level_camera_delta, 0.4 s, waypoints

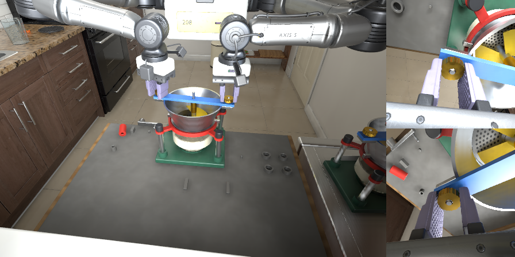R -105 330 610, -2 100 2, 85 2 -52, 25. L 102 329 586, 1 100 0, -99 1 11, 25. Base. Camera 549, 0 61 79, 100 0 0

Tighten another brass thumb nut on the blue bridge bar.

R510500499499524497475 L491500502500502502475 B500500500
